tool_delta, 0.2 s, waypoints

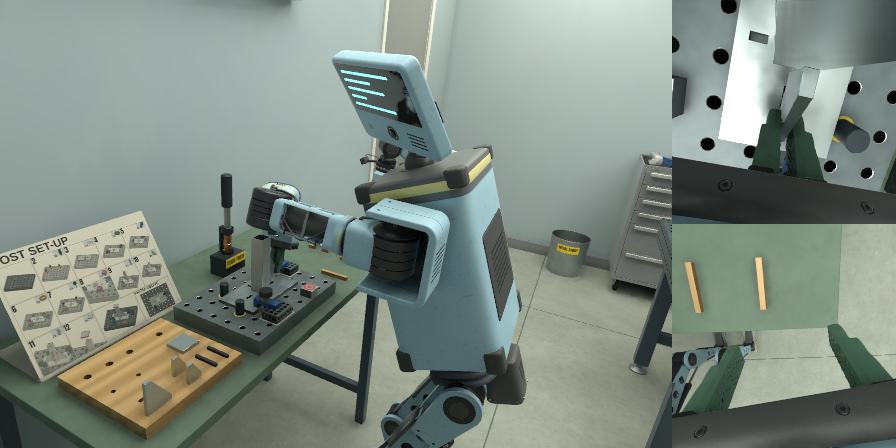R 178 514 1610, -14 99 4, 33 0 95, 79. L -148 653 1309, -12 97 -22, -88 0 48, 8. Base. Camera 719, 2 35 94, 100 -6 0

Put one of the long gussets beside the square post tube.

R500499500500499501500 L501500510500500500493 B501500500
